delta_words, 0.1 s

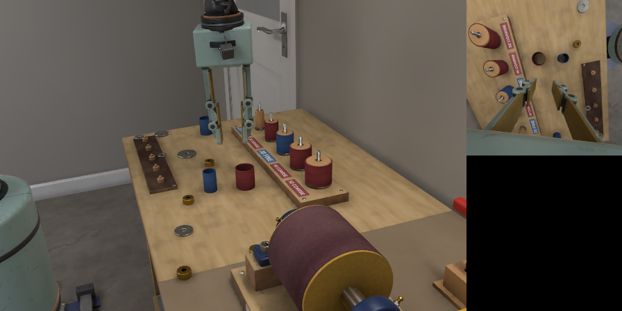R -28 393 1013, 1 100 2, -100 1 5, 46. Base. Camera 1300, -3 41 91, 100 6 0

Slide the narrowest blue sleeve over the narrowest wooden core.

R left 30 down 11 near 41 tipnear 1 tipleft 1 B500500500
